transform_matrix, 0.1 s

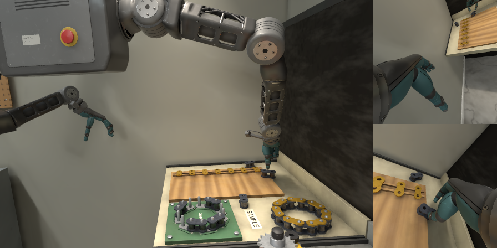R 366 -628 70, 4 -1 -100, 95 -29 4, 19, tips 15 23 124, 15 71 125, 6 43 74, -10 40 66. L 352 121 209, -1 -1 -100, -71 71 0, 96, tips 15 12 123, 21 -106 124, 4 -106 125, -13 -107 122. Base. Camera -713 -439 456, 97 14 -18, 14 -99 -5
right matrix: 0.294 0.955 0.042 0.366 0.956 -0.294 -0.011 -0.628 0.002 0.043 -0.999 0.070; gripper: 0.019; thumb: 0.015 0.023 0.124; index: 0.015 0.071 0.125; middle: 0.006 0.043 0.074; ring: -0.010 0.040 0.066
left matrix: -0.706 -0.709 -0.006 0.352 -0.708 0.706 -0.009 0.121 0.011 -0.002 -1.000 0.209; gripper: 0.096; thumb: 0.015 0.012 0.123; index: 0.021 -0.106 0.124; middle: 0.004 -0.106 0.125; ring: -0.013 -0.107 0.122
base: 0.000 0.000 0.000

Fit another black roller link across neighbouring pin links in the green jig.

right matrix: 0.302 0.952 0.042 0.365 0.953 -0.302 -0.011 -0.627 0.002 0.043 -0.999 0.064; index: 0.015 0.070 0.125; middle: 0.006 0.044 0.074; ring: -0.010 0.041 0.066
left matrix: -0.706 -0.708 -0.006 0.352 -0.708 0.706 -0.009 0.121 0.011 -0.002 -1.000 0.209
